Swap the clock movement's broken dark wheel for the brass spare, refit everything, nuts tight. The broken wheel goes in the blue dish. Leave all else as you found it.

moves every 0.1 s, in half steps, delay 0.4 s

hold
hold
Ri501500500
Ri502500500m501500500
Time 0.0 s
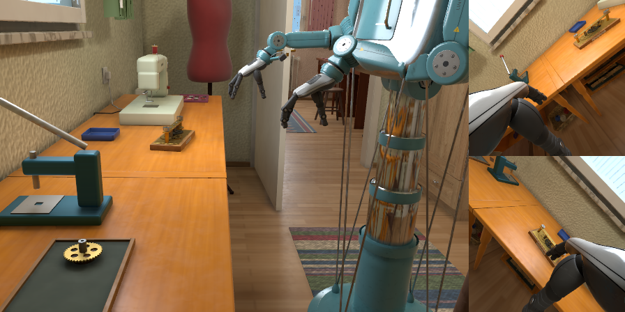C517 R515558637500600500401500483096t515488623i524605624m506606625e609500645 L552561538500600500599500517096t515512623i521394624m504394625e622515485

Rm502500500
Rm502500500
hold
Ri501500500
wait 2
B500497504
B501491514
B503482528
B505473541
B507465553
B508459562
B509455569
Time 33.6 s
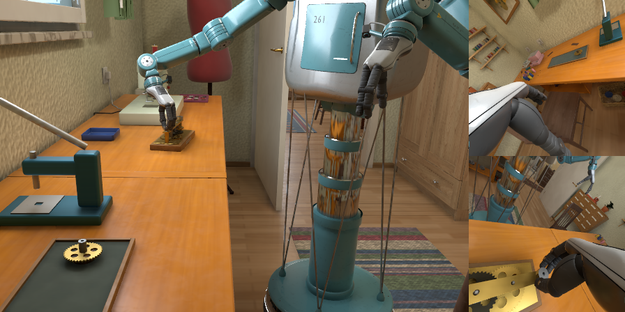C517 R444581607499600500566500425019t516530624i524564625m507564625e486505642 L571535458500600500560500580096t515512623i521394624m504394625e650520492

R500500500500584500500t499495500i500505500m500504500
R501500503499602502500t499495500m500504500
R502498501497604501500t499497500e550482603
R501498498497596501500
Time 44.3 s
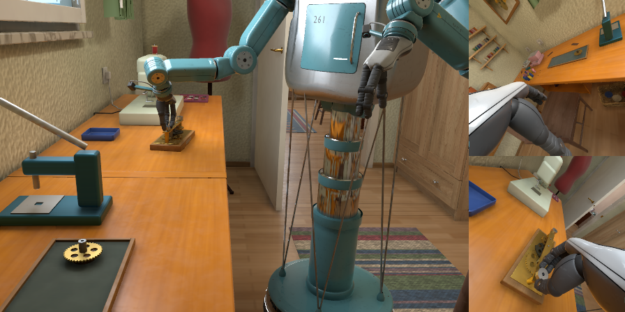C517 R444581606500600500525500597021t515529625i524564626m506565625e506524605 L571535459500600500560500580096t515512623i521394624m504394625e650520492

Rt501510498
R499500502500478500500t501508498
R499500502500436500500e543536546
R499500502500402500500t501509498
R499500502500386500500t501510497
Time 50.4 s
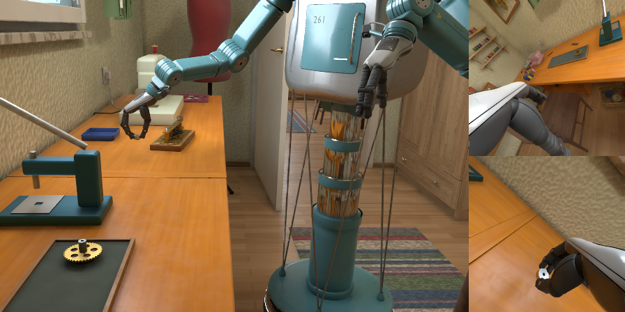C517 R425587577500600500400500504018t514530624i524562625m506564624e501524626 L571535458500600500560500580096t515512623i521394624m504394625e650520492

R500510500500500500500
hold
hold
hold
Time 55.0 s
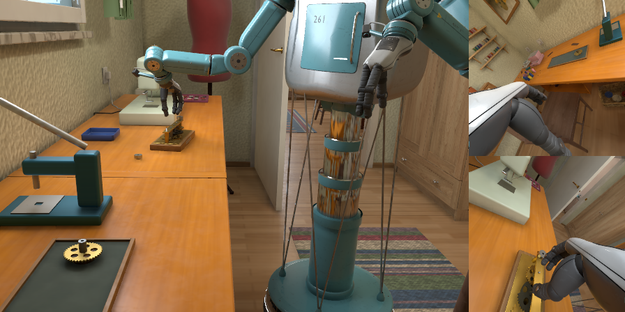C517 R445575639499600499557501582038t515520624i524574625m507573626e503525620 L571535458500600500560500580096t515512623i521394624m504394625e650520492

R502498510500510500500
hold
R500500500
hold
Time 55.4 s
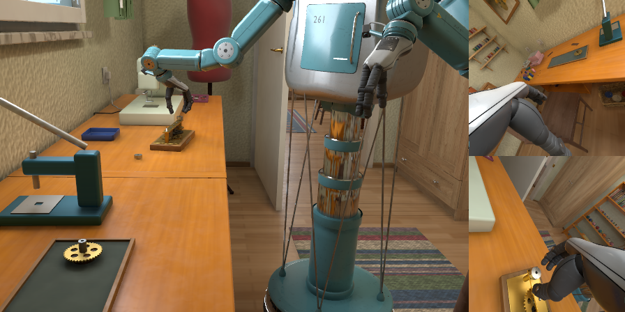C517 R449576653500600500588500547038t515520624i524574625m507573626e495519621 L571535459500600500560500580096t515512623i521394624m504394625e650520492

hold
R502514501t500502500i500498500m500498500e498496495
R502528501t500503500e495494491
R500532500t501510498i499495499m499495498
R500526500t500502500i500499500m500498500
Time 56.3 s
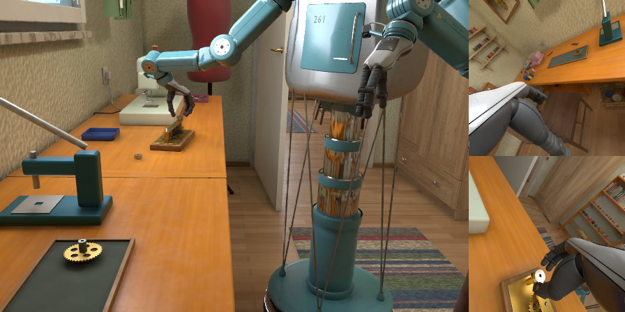C517 R450581654500600500589500545029t516526624i524570625m506570625e494518621 L571535459500600500560500580096t515512623i521394624m504394625e650520492

Rt500504500i500494500m500495500
hold
Rt500505500i500494500m500494500
Rt500502500i500494500m500495500
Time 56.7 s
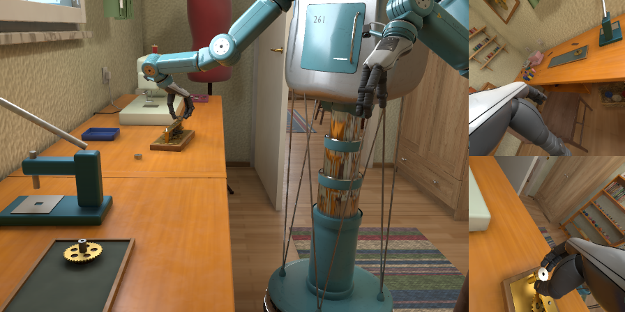C517 R450582654500600500589500545031t515525624i524570626m506570625e494518621 L571535459500600500560500580096t515512623i521394624m504394625e650520492

Rt500499500i500498500m500499500
Rt501508498i499496498m500497498
Rt502516495i499493497m500494497
R498500499500492500500t502522493i498489496m499491496
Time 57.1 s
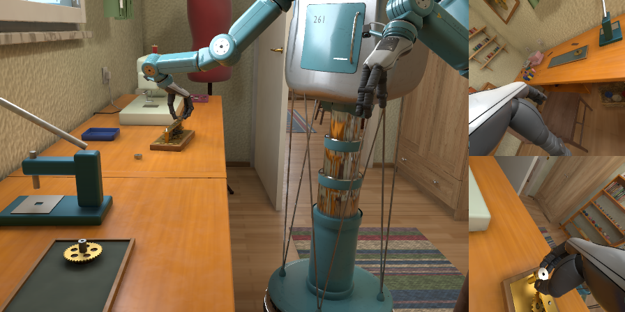C517 R450582654500600500589500545021t515528625i524564626m506564626e494518621 L571535459500600500560500580096t515512623i521394624m504394625e650520492

R499500502500458500500
R499500502500420500500i498489497m499490496
R500500500502398501500
R500500500502392501500
R500500500500392500500
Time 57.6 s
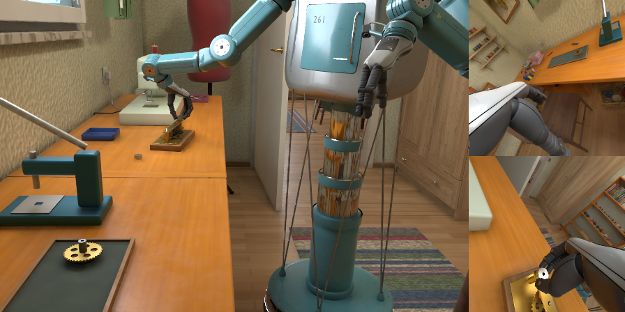C517 R450582654500600500583500555018t515531624i524563625m506563625e497520620 L571535459500600500560500580096t515512623i521394624m504394625e650520492

R499500502501392498500
R499498502500394500500e597530576
R498498504500394500500e591510626
R499500502500392500500e579492638
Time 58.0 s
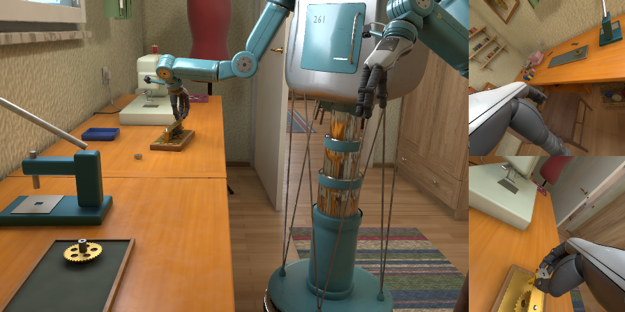C517 R450582654500600500523500597017t516530624i523563625m505562625e517532620 L571535459500600500560500580096t515512623i521394624m504394625e650520492

R499500502498392499500
R497500501498394499500
R497498501498394499500
R497498501497394501500
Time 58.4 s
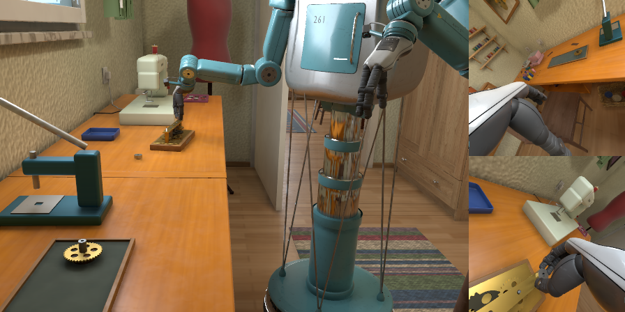C517 R450582654500600501449499586017t516530624i523562625m505562625e536535642 L571535459500600500560500580096t515512623i521394624m504394625e650520492

R497500501497394501500t500520494m501492497
R499498502500404500500
R498498499498412499500
R498500499498420499500
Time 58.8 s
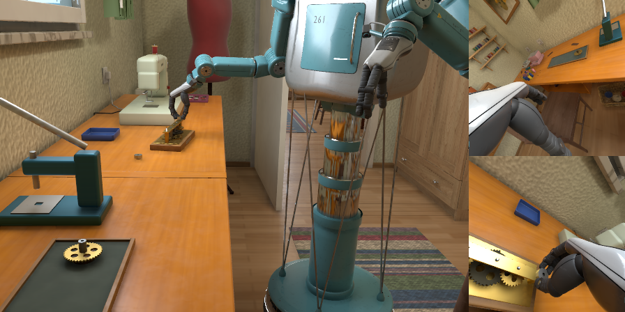C517 R450582654500600501404500526017t516530624i523562625m505562625e544525666 L571535459500600500560500580096t515512623i521394624m504394625e650520492

R500500500498432499500e424406547
R499500502498440499500e447450516
R499500502500442500500
R497500501500432500500e477524479
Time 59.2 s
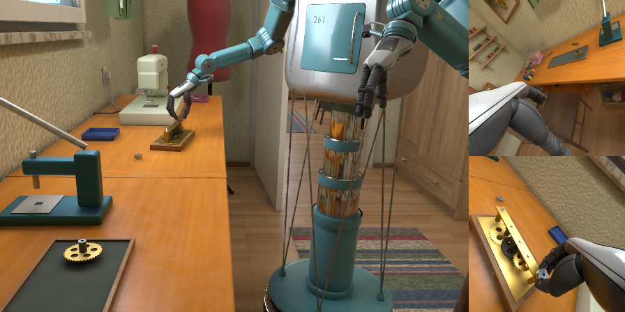C517 R450582654500600501408500462018t515530624i523562625m507562625e533503686 L571535459500600500560500580096t515512623i521394624m504394625e650520492

R498500499498420499500
R499500497498408499500
R499500497498398499500
R499500497501394498500
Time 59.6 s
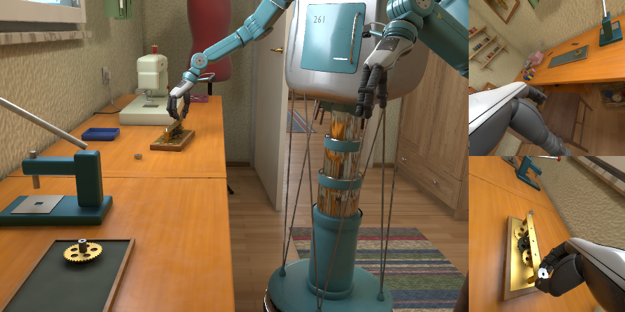C517 R450582654500600502433501426017t516530624i524563626m507562625e524498687 L571535458500600500560500580096t515512623i521394624m504394625e650520492

R499500497501392498500
R500498500501410498500t499511497i499494498m500495498
R500498500499450497500t500501500i500499500m500499500
R501498498501482498500t500499500i500501500m500501500
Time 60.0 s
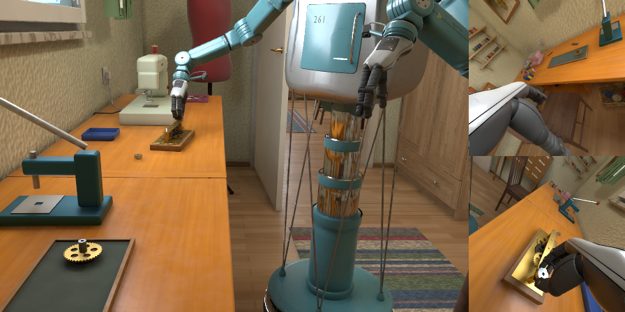C517 R450582654499600501496501400017t516530624i524563626m507562625e510502677 L571535459500600500560500580096t515512623i521394624m504394625e650520492

R501500498t500498500i500501500m500501500
R501500498500518500500t500498500i500502500m500502500
R501502498500558500500t500497500i500502500m500502500
R503502499500592500500t499494500i499506500m500506500
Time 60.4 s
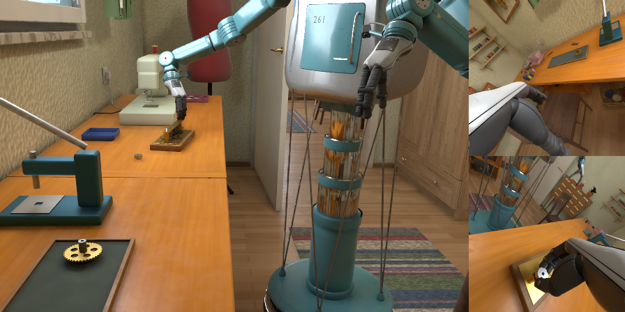C517 R450582654500600500537500407020t517529625i524565626m507564626e499502668 L571535459500600500560500580096t515512623i521394624m504394625e650520492

R502500501500606500500
R500498500497606501500t499497500i500503500e590488558
R500498500499600502500
R499500502499592502500
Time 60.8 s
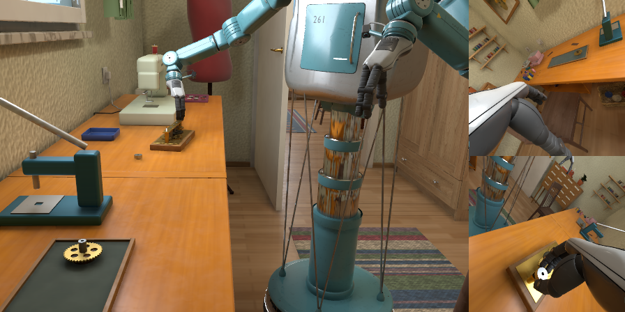C517 R450582654500600501502501400027t516526625i524568626m507567626e508502676 L571535459500600500560500580096t515512623i521394624m504394625e650520492

R500500500499580502500e538476528
R502500496497568501500e538502513
R501498494497564501500e553534495
R499498497499568502500
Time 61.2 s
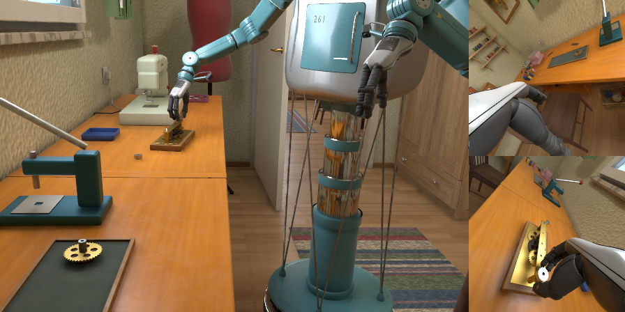C517 R450582654501600502436502423033t515522625i524571626m507571626e523498686 L571535459500600500560500580096t515512623i521394624m504394625e650520492

R497500501499576502500
R499500502501584503500
R499500502502594501500
R500500500502604501500
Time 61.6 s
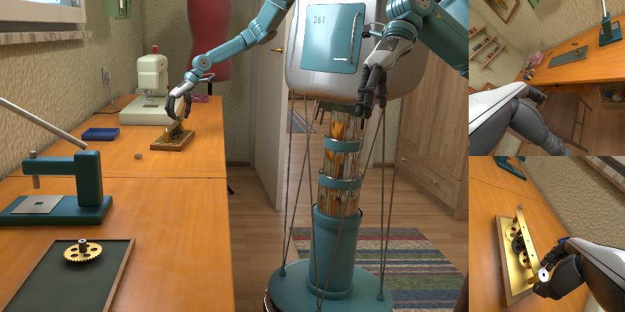C517 R450582653501600500408501461033t515522625i524571626m507571626e533504686 L571535459500600500560500580096t515512623i521394624m504394625e650520492

R500502500500608500500
R500502500500608500500
R500502500503608499500
R501500498503608499500
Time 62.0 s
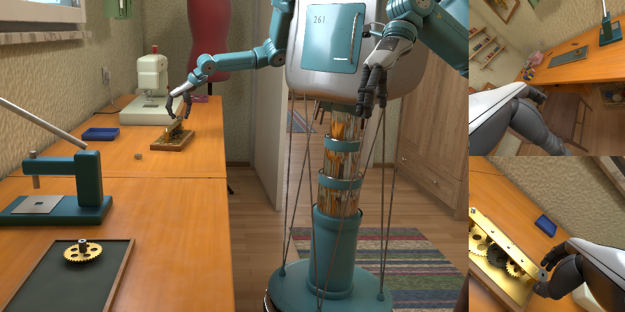C517 R450581654500600500403500526033t515522625i524571626m507571626e544525666 L571535459500600500560500580096t515512623i521394624m504394625e650520492

R499500497501608498500
R499502497501608498500
R499502497501608498500
R501500498501608498500
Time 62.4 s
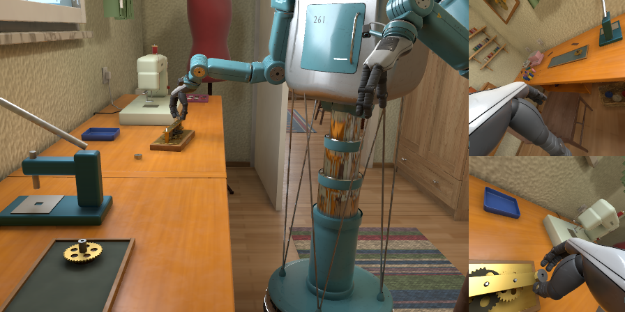C517 R450581654499600500449500586033t515522625i524571626m507571626e536536639 L571535459500600500560500580096t515512623i521394624m504394625e650520492

R501500498501608498500
R499500497501608498500
R498500499499608497500
R498498499498600499500
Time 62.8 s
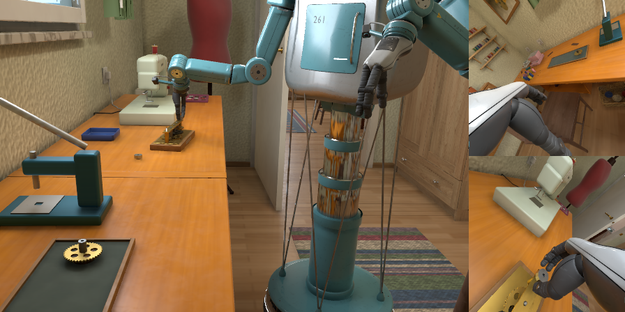C517 R450582654499600500523500597033t515522625i524571626m507571626e518533622 L571535459500600500560500580096t515512623i521394624m504394625e650520492

R501498498500564500500
hold
hold
hold
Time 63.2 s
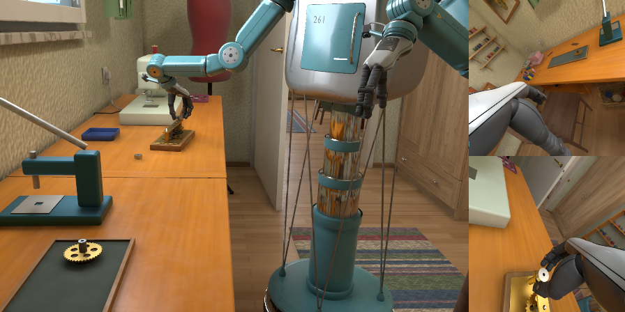C517 R450582654500600500584500554033t515522625i524571626m507571626e497520620 L571535459500600500560500580096t515512623i521394624m504394625e650520492

hold
Rt500507500i500492500m500494500
hold
Rt500507499i500492499m500494499
Rt500506499i500492499m500494499
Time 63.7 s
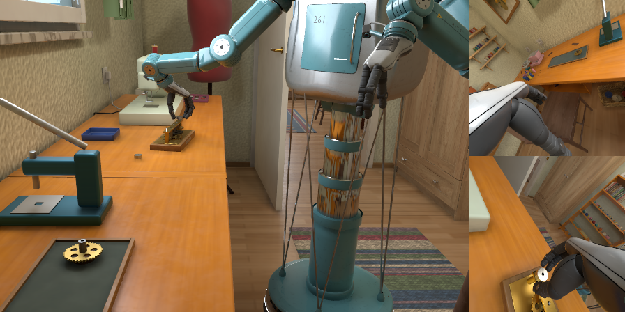C517 R450582654500600501589500545033t515522625i524571626m507571626e494518620 L571535459500600500560500580096t515512623i521394624m504394625e650520492

Rt500500499i500497500m500494500
Rt500502499i499497499m500499499
Rt500507498i499496498m499498498
Rt501513497i498493498m499497498
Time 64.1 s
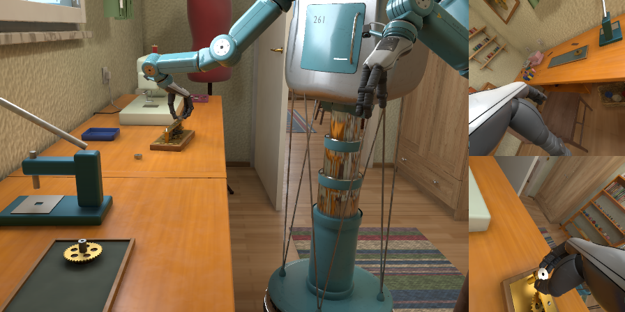C517 R450582654500600501589500545020t515528625i525563626m507564625e495518620 L571535459500600500560500580096t515512623i521394624m504394625e650520492

R498500499500478500500i499494498
R499500502500438500500i499493498m500496499
R500500500500406500500m500495498
R500500500500394500500t501511497i499492498
R500500500501392498500t501512497e602556526
R500500500501392498500m500495498
